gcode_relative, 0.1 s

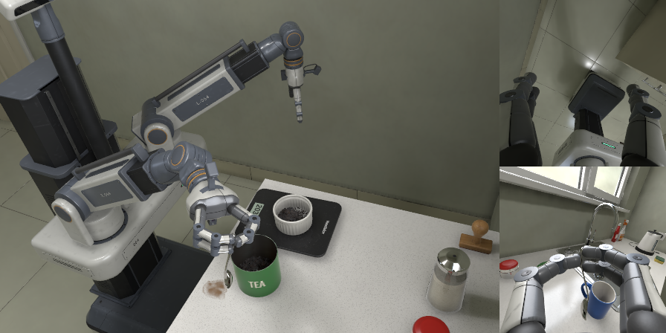R 643 -349 254, 75 -66 -2, -64 -73 24, 0, tips 0 -10 129, 12 6 130, -12 6 130. L 422 429 -16, 0 0 -100, 47 -88 0, 126, tips 0 75 145, 12 -74 147, -12 -74 147. Camera 945 -734 827, -41 64 -65, 89 44 -13

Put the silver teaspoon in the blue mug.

T1 G91 G1 X4.1 Y-23.7 Z-0.2 A-0.4 B0.2 C0.4 S0.4
